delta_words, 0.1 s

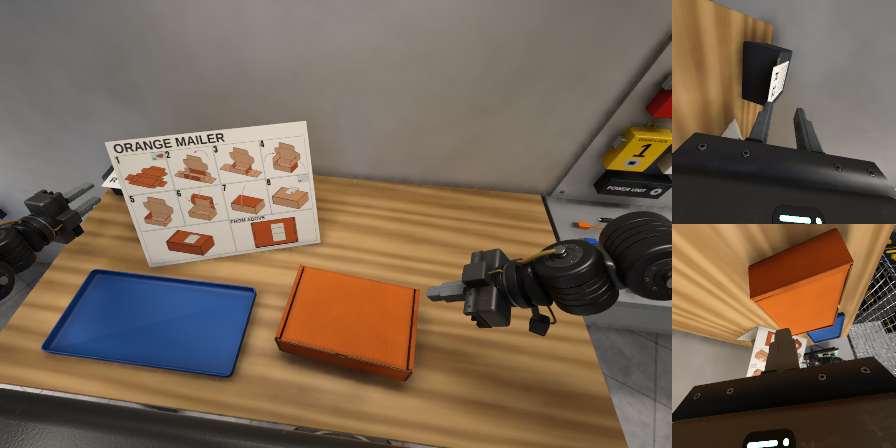R 175 525 247, -63 74 24, -35 0 -94, 0. L -593 577 531, 21 24 95, 4 -97 24, 30. Base. Head 7 53. Camera 696, 0 80 61, 100 0 0

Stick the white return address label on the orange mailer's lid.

R right 2 near 8 tipnear 1 L right 2 away 3 tipaway 0 B500500500
